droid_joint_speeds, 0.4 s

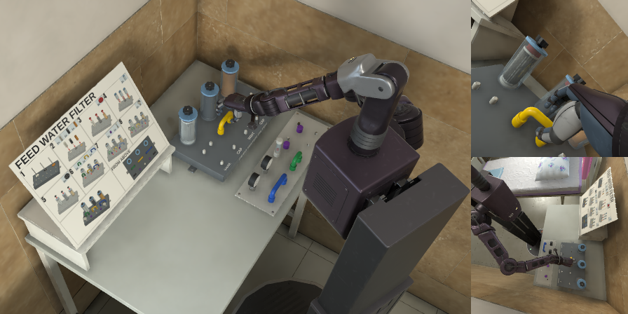R joints 62 30 -102 74 1 -24 85, 599 -65 88, 27 11 -96, 87 40 30, 35, tips 13 16 104, 20 63 105, 5 63 105, -8 34 55, -18 32 49. Torso joints 783. Base. Camera -347 673 1475, 46 -39 -80, -57 -82 7

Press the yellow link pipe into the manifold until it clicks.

[0.51, -0.08, -0.59, 0.12, 0.98, -0.04, -0.31, 0.57, 0.000, 0.000, 0.000, 0.000, 0.000, 0.000, 0.000, 0.000, 0.000, 0.000, 0.000, 0.000, 0.000, 0.000, 0.000, 0.000, 0.000, 0.000, 0.000]
